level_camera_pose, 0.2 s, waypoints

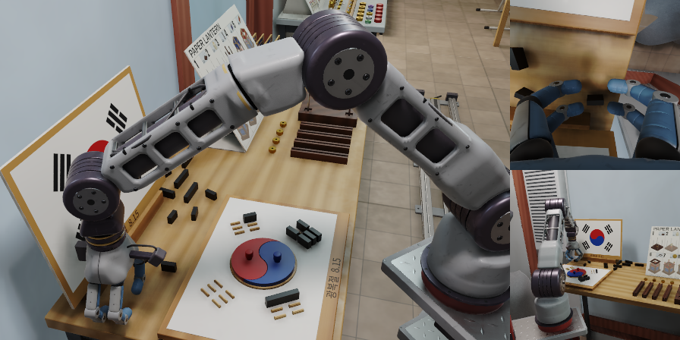R -226 647 538, 0 100 0, -12 0 -99, 33, tips 18 -24 131, 18 25 131, -18 25 130, -18 -25 130. Base. Camera 666, 0 57 82, 100 0 0
R443662384500600500488500401033t500500500i500500500m500500500r500500500 B500500500

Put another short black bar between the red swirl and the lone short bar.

R443663384500600500488500401027t500504500i500495500m500495500r500505500
